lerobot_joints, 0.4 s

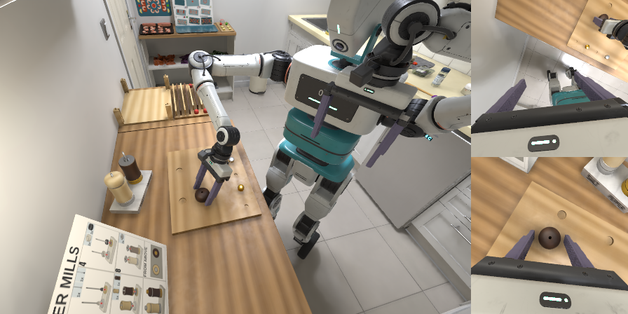R joints 95 39 -116 110 -122 67 93, 524 -191 34, 43 -9 -90, -20 -98 0, 78. L joints 145 34 -106 102 137 -98 65, 345 140 382, 0 0 -100, 0 -100 0, 128. Torso joints 392. Base. Camera 804 203 719, -53 -46 -71, -68 73 4
{"right_j1.pos": 95.5, "right_j2.pos": 39.0, "right_j3.pos": -115.6, "right_j4.pos": 109.6, "right_j5.pos": -121.5, "right_j6.pos": 66.5, "right_j7.pos": 93.1, "right_grip.pos": 61, "left_j1.pos": 145.0, "left_j2.pos": 34.4, "left_j3.pos": -105.5, "left_j4.pos": 101.9, "left_j5.pos": 136.9, "left_j6.pos": -98.4, "left_j7.pos": 64.7, "left_grip.pos": 100, "t1.pos": 392.2, "forward.pos": 0.0, "left.pos": 0.0, "turn_left.pos": 0.0}

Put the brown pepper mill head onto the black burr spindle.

{"right_j1.pos": 95.5, "right_j2.pos": 39.0, "right_j3.pos": -115.6, "right_j4.pos": 109.6, "right_j5.pos": -121.5, "right_j6.pos": 66.5, "right_j7.pos": 93.1, "right_grip.pos": 35, "left_j1.pos": 145.0, "left_j2.pos": 34.4, "left_j3.pos": -105.5, "left_j4.pos": 101.9, "left_j5.pos": 136.9, "left_j6.pos": -98.4, "left_j7.pos": 64.7, "left_grip.pos": 100, "t1.pos": 392.2, "forward.pos": 0.1, "left.pos": 0.0, "turn_left.pos": 0.0}
